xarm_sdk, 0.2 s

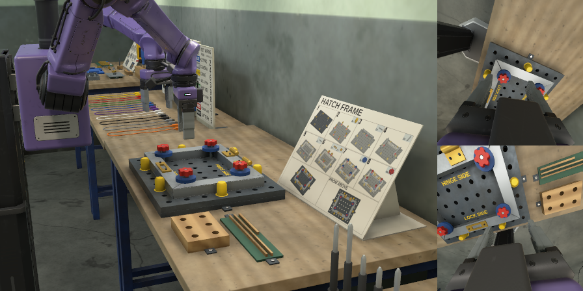R 376 -200 1031, 1 0 -100, -8 -100 0, 75. L 367 151 1031, 0 0 -100, 97 26 0, 74. Base. Camera 50 -1551 1384, 28 92 -27, 95 -30 -1
right.set_servo_cartesian([376.2, -199.8, 1030.7, -179.8, -0.3, -4.7])
right.set_gripper_position(678)
left.set_servo_cartesian([366.9, 151.2, 1031.1, 179.8, 0.3, 105.1])
left.set_gripper_position(668)
base.move(0.0, 0.0, 0.0)

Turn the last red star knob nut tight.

right.set_servo_cartesian([376.5, -209.1, 1031.1, -180.3, -0.2, 30.8])
right.set_gripper_position(696)
left.set_servo_cartesian([366.2, 181.0, 1031.2, 179.8, 0.4, 144.1])
left.set_gripper_position(686)
base.move(0.2, 0.0, 0.0)
